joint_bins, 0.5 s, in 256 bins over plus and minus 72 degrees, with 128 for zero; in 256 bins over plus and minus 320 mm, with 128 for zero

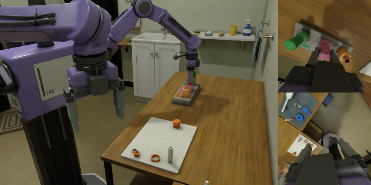R joints 138 20 50 72 102 110 -160, 555 -150 329, 0 0 -100, -36 -93 0, 94. L joints 157 39 -49 86 9 -58 -8, 327 672 108, 0 0 -100, 51 -86 0, 39. Torso joints 685. Base. Camera 921 -404 595, -62 66 -43, 74 67 -3

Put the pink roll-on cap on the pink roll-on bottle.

128 128 128 128 128 128 128 255 128 128 128 128 128 128 16 93 128 128 128 128
